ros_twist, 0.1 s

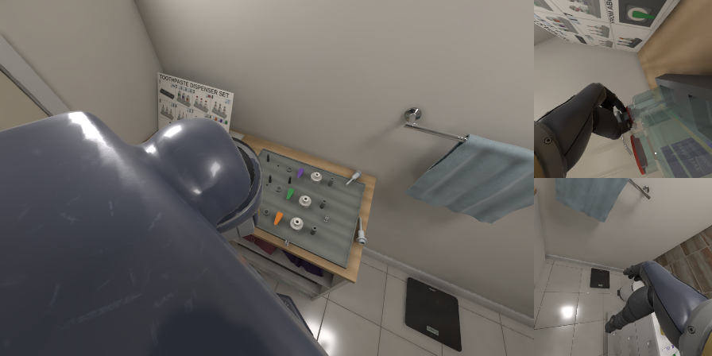R 412 -359 290, 0 0 -100, 100 9 0, 96, tips 15 -12 123, 21 106 124, 4 106 125, -13 107 122, -28 104 102. L 28 793 131, -94 14 -32, -13 -99 -4, 6, tips 16 -32 124, 16 -62 125, 7 -45 63, -10 -43 55, -22 -42 51. Base. Head 58 53. Camera 72 63 720, 32 50 -80, 85 -53 0

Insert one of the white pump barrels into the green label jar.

right_twist: {linear: {x: 0.000, y: 0.000, z: 0.000}, angular: {x: 0.00, y: 0.00, z: 0.00}}
right_gripper: {position: 0.096}
right_thumb: {thumb_x: 0.000, thumb_y: 0.000, thumb_z: 0.000}
right_index: {index_x: 0.000, index_y: 0.000, index_z: 0.000}
right_middle: {middle_x: 0.000, middle_y: 0.000, middle_z: 0.000}
right_ring: {ring_x: 0.000, ring_y: 0.000, ring_z: 0.000}
right_little: {little_x: 0.000, little_y: 0.000, little_z: 0.000}
left_twist: {linear: {x: 0.003, y: -0.002, z: 0.004}, angular: {x: 0.00, y: 0.00, z: 0.00}}
left_gripper: {position: 0.000}
left_thumb: {thumb_x: 0.000, thumb_y: 0.000, thumb_z: 0.000}
left_index: {index_x: -0.007, index_y: -0.013, index_z: 0.005}
left_middle: {middle_x: 0.000, middle_y: 0.000, middle_z: 0.000}
left_ring: {ring_x: 0.000, ring_y: 0.000, ring_z: 0.000}
left_little: {little_x: 0.000, little_y: 0.000, little_z: 0.000}
cmd_vel: {linear: {x: 0.000, y: 0.000}, angular: {z: 0.00}}
head: {pan: 0.00, tilt: 0.00}
